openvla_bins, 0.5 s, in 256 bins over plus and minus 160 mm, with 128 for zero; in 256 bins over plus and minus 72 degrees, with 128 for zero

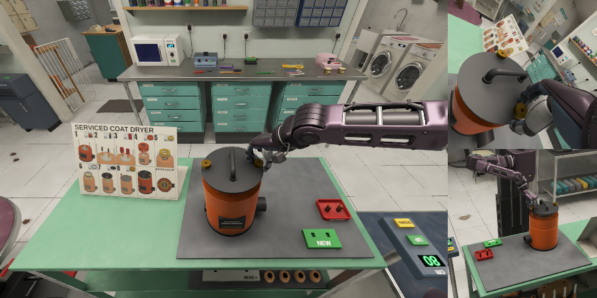R 99 41 510, 2 75 66, -64 -50 59, 34, tips 12 16 104, 20 63 105, 5 63 105, -9 34 55, -18 33 50. Base. Camera 652, 0 -75 -66

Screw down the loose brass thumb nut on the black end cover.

128 128 129 127 59 68 68 128 133 128 128 121 128 128 121 129 128 128 128 128 128 128 128 128 128
